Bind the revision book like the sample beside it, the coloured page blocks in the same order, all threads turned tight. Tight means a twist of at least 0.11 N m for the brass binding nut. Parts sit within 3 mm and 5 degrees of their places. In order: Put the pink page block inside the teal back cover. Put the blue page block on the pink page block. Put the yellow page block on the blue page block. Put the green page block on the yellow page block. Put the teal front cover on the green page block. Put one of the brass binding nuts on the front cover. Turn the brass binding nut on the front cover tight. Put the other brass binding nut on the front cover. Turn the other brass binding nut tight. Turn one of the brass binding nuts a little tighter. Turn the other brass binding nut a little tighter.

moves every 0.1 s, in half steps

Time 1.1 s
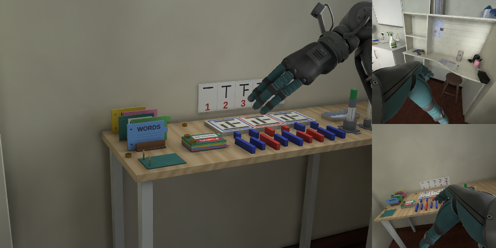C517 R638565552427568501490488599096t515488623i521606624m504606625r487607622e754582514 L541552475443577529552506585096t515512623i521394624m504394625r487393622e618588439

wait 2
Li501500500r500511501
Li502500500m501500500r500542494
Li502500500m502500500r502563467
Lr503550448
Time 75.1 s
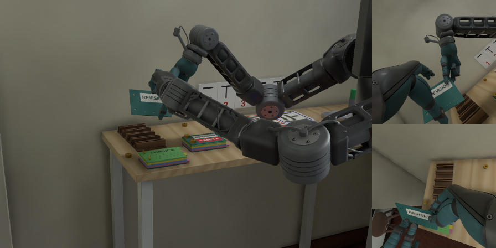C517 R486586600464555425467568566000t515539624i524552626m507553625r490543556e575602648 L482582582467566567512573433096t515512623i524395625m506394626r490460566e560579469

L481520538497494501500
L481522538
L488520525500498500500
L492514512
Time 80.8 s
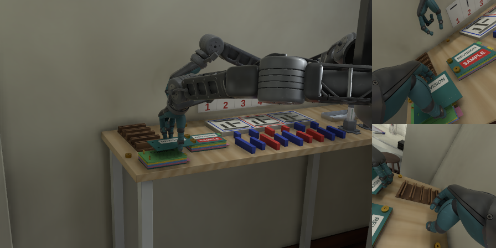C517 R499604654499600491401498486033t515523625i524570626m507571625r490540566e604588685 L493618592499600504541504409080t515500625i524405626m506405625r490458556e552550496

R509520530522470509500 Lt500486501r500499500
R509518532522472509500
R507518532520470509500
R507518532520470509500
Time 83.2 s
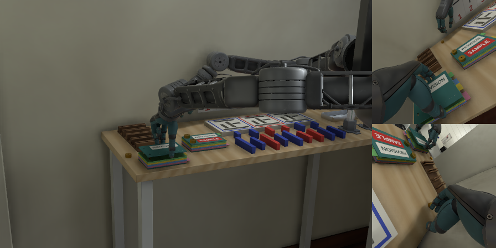C517 R503620672477594525426500432033t515523625i524570626m507571625r490540566e618583691 L487621585498600505540505409080t515501625i524405626m506405625r490457556e552554493

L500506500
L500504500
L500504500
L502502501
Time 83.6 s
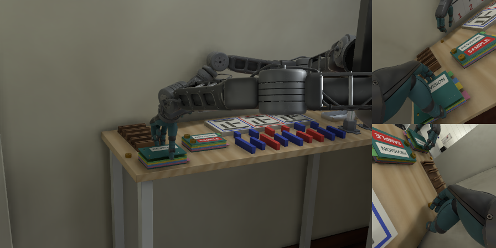C517 R503620672477594525426500432033t515523625i524570626m507571625r490540566e618583691 L487622585498600505540505409080t515501625i524405626m506405625r490457556e552555493

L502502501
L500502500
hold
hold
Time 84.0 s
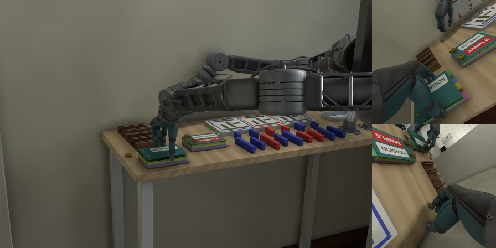C517 R503620673477594525426500432033t515523625i524570626m507571625r490540566e618583691 L487623585498600505540505409080t515501625i524405626m506405625r490457556e552555493

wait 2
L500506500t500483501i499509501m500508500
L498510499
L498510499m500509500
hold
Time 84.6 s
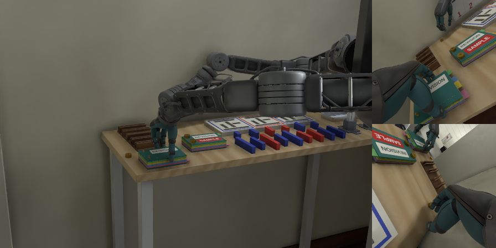C517 R503620672477594525426500432033t515523625i524570626m507571625r490540566e618583691 L487624585498600505540505409080t515500625i524405626m506405625r490457556e552556493

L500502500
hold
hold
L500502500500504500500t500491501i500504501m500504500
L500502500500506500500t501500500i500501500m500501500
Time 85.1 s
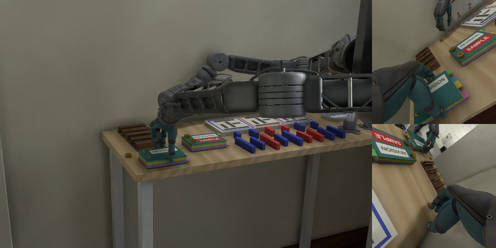C517 R503620673477594525426500432033t515523625i524570626m507571625r490540566e618583691 L487624585498600505538505408081t515501625i524405626m506405625r490457556e552557493

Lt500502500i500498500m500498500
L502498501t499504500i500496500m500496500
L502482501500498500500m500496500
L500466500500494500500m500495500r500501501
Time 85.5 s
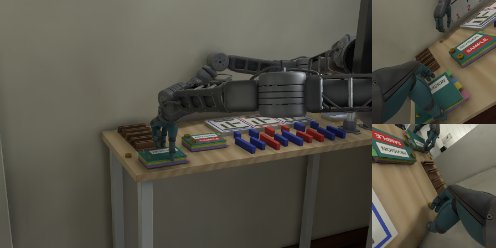C517 R503620673477594525426500432033t515523625i524570626m507571625r490540566e618583691 L487622585498600505539505408089t515505625i524401626m506401625r490457556e552556493

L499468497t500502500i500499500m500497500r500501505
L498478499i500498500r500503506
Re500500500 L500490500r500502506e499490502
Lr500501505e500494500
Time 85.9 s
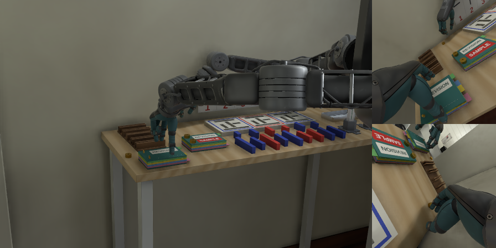C517 R503620673477594525426500432033t515523625i524570626m507571625r490540566e618583691 L487618585498600505540505409093t515507625i524399626m506399625r490460563e552553492

hold
Lt500501500r500500502
R500500494500502500500 L500498500t500496500i500502500m500505500r500500501
R502494469496510499500 L502484501505494504500t500496500
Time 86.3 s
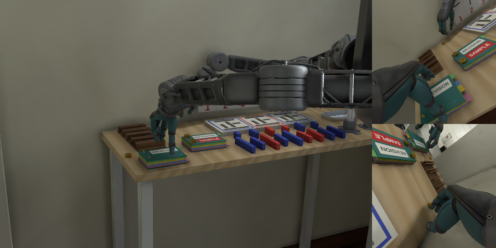C517 R503620671477594525425500433033t515523625i524570626m507571625r490540566e618583691 L487617585497600505541506409090t515506624i524401626m506402625r490460566e552553492

R500488448490522497500 L506470500511486510500i500502499m500505500
R491492455483544495500 L509474497516480516500i500503499m500505500e505444464
R483498480475564492500 L511486497517478518500i500503500m500505500
R484500497477562495500 L511494499517482514500i500505500m500505500e509438492
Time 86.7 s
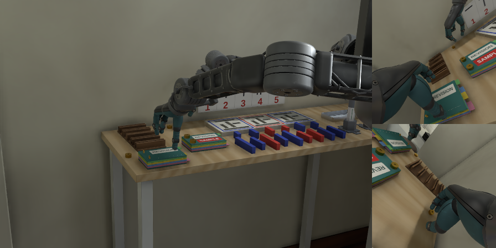C517 R501619664489598518407496464033t515523625i524570626m507571625r490540566e614587689 L489613585484598515551521417081t515502625i524404625m506408625r490460566e553542486

R487500506480550496500 L510496501513486511500t500506499i500505500m500505500e506464494
R490502505483542495500 L510498501512488508500i500504500m500505500
R491502503485542495500 L510498501512488508500i500505500m500505500
R489502503485554495500 L510496501513484511500i500505500m500505500
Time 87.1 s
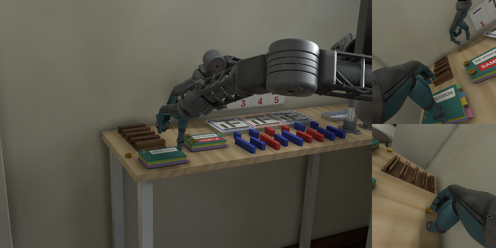C517 R499619665496599509400497493033t515523625i524570626m507571625r490540566e610591686 L490612585478595522556531423081t515508624i523410625m506413625r490460566e554540482

R486504504482568496500 L511496499516480516500i500505500m500505500
R484504505484578497500 L509492499519478519500i500505500m500505500
R482506505490586497500 L511492499521476519500i500505500m500505500
R480506504496592499500 L512492502521474519500i500505500m500505500
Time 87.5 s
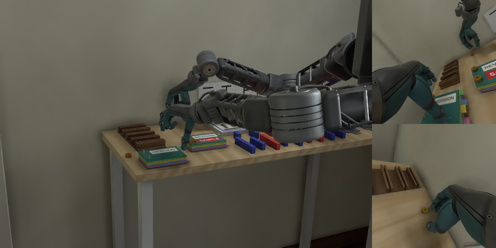C517 R496620665500600499417501556033t515523625i523570626m507571625r490540566e602597678 L493610586461587530564549441074t515508624i523417625m506421626r490460566e555561472

R480504504500592500500 L512492502522474522500i500505500m500505500
R482504503503578499500 L512500502521476519500i500505500m500505500
R487502500503558499500 L510514501518480516500i500505500m500505500
R494502500501534498500 L508526502513486513500i500505500m500505500
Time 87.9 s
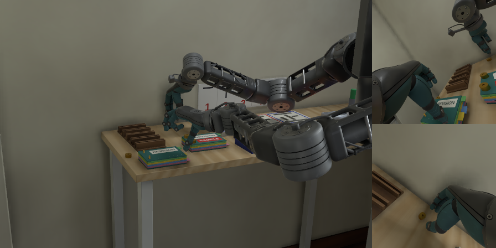C517 R492620666500600500456500590033t515523625i523570626m507571625r490540566e588600666 L494611586445576534565565460068t515508624i523423625m506427626r490460566e560579471

R499502502500514500500 L506536502506492508500i500505500m500505500
L504530501i500505500m500505500
R500500500 L502520501500500500500i500505500m500505500
Li500505500m500505500
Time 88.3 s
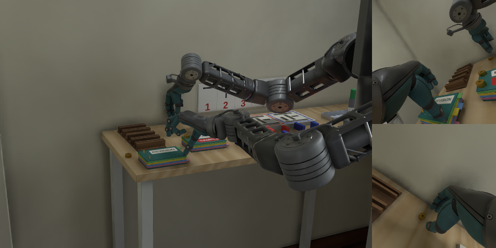C517 R492620666500600500459500591033t515523625i523570626m507571625r490540566e587600665 L495613586443575534564566462058t513505625i523430625m506433626r490460566e562585472

Li500505500m500505500
Li500505500m500505500
Li500505500m500506500
Li500505500m500506500
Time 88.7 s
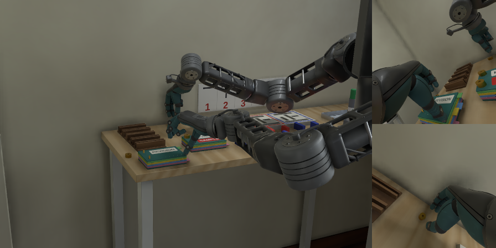C517 R492621666500600500459500591033t515523625i523570626m507571625r490540566e587600665 L495613586443575534565566462052t513505625i523436626m506440626r490460566e561584472

R501500503 Li500505500m500506500
Li500506500m500506500
Li500506500m500506500
Li500506499
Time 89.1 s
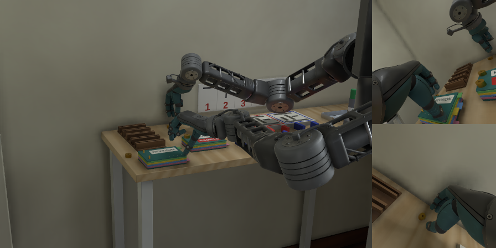C517 R492621666500600500459500591033t515523625i523570626m507571625r490540566e587600665 L495613586443575534565566462044t514505625i524443626m506448626r490460566e561584472

Rm499500500 Li500506499
Li500505500
Lt502502499i500500501m500501499
R494512500 Lt502495501i499501499m500504498r500500499
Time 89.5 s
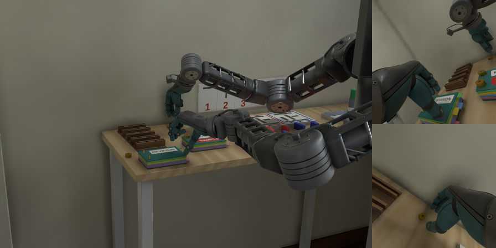C517 R492621666500600500459500591032t515523625i523570626m506570625r490540566e587600665 L495613586444575534565566462041t514505625i524447626m506450625r490460566e561584472

R479532500 Lt502488502i499504498m500506497r500500497
R475542500 L496516501t502482502i499507497m500507496
R483538501m501502500 Li499505498r500500497
R494526506 Lr500500497
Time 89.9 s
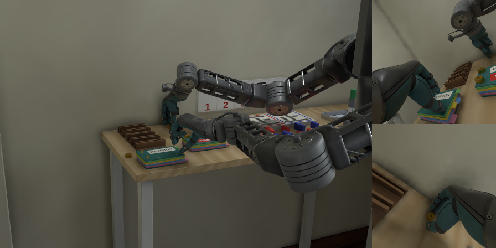C517 R489629665500600501459499591031t515523625i523570626m506567625r490540566e586602662 L495615585443575534565566462017t516487627i522454623m506457621r490460562e562585472

R498518508m501504500 Lt500497500i499501500r500500497
R498510508 Li500501500r500500497
R498508506m500506501 Lt499492499i502496503m500493504r500500506
Rm500507501 Lt499475498
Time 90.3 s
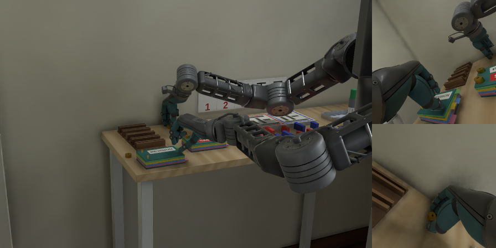C517 R489629665499600501459499591031t515523624i523570626m506567625r490540566e586602662 L495615586443574534564567462014t515481626i523451625m506453623r490460563e562586472

Rm501508501 Lr500500505
Rm501508501 Lt500484498m500498501
R500506506t500511500i500494500m500497501 Lt500490499
R499504504 Lt501490497i499503499m500503499r500500499
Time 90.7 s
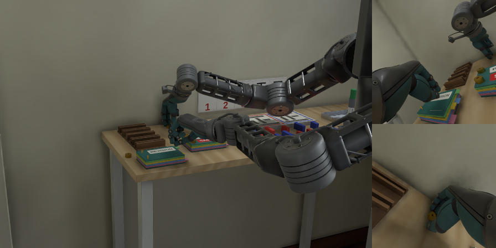C517 R489629665499600500459499591026t515526625i524567626m506567626r490540566e586602662 L495615586443574534564567462000t515460625i524450626m506450625r490460566e562586472

R499504502t500507500i500494500m500495500 Lt502484494i498507497m500507497r500500497
Rt500505500i500494500m500494500 Lt501488495i498506497m500506497
Rt501509497i500495498m500495498r500500499 Lt501495498i499502499m500502499r500500497
Rt502518494i499491497m500492496r500500497 Lt500498499i500501499m499501499r500500497
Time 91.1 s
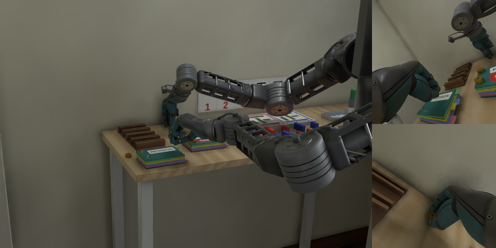C517 R489629665500600500459500591013t515533624i524561625m506560625r490540565e586602662 L495615586443574534564567462000t515458624i523450625m507451625r490460562e562586472

Rm500494497 Lt500497499r500500497
Rt501517494i498491497m500493497r500500497 Lt500497499r500499498
R500496500t502520493i498489497m499491497r500500497
R500484500m499491496 Li499502500
